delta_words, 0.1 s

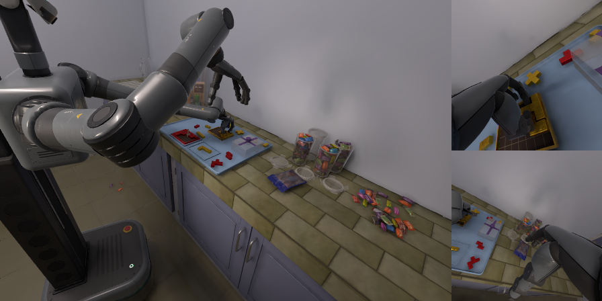R 19 226 664, 1 100 1, 90 -1 44, 96, tips 17 -11 123, 29 104 124, 6 105 125, -18 105 121. L 49 566 1081, -1 100 1, -59 0 -81, 4, tips 17 -31 108, 25 -58 110, 6 -45 64, -14 -42 57. Base. Camera 1345, 4 54 84, 100 -8 0

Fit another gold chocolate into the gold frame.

Rt500500501i500500500m500499500r500500500 L right 0 close 1t500501500i500499500m500500500r500500500
